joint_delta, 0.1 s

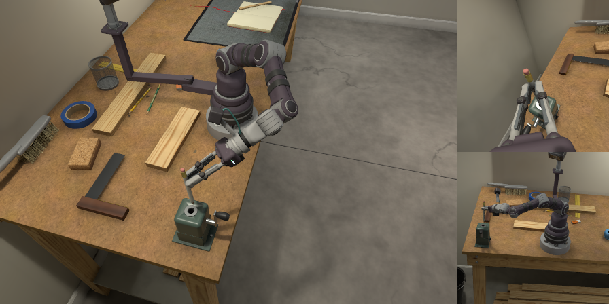R joints -52 53 -32 68 52 42 -136, 384 26 1129, 55 -69 -46, -79 -61 -4, 8. Camera 714 209 1646, -61 -19 -77, -28 96 -2

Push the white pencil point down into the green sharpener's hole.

R501523491497488471488492
